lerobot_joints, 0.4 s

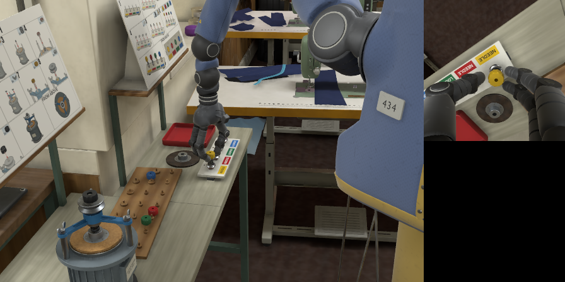R joints 31 128 -102 123 -22 1 80, 43 -780 81, 0 0 -100, 100 3 0, 33, tips 0 -28 177, 15 28 178, -15 27 178. Torso joints 747. Base. Camera 1063 538 936, -55 -71 -44, -78 63 -4
{"j1.pos": 31.4, "j2.pos": 127.9, "j3.pos": -102.2, "j4.pos": 122.6, "j5.pos": -21.7, "j6.pos": 1.0, "j7.pos": 79.6, "grip.pos": 22, "thumb_x.pos": 0.0, "thumb_y.pos": -28.4, "thumb_z.pos": 176.6, "index_x.pos": 15.2, "index_y.pos": 27.9, "index_z.pos": 178.1, "middle_x.pos": -15.2, "middle_y.pos": 26.6, "middle_z.pos": 177.8, "t1.pos": 746.8, "forward.pos": 0.0, "left.pos": 0.0, "turn_left.pos": 0.0}

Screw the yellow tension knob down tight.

{"j1.pos": 25.5, "j2.pos": 127.3, "j3.pos": -100.6, "j4.pos": 122.7, "j5.pos": -17.0, "j6.pos": 1.5, "j7.pos": 35.5, "grip.pos": 22, "thumb_x.pos": 0.0, "thumb_y.pos": -28.3, "thumb_z.pos": 176.5, "index_x.pos": 15.2, "index_y.pos": 27.2, "index_z.pos": 178.1, "middle_x.pos": -15.2, "middle_y.pos": 25.9, "middle_z.pos": 177.8, "t1.pos": 745.7, "forward.pos": 0.1, "left.pos": 0.0, "turn_left.pos": 0.0}
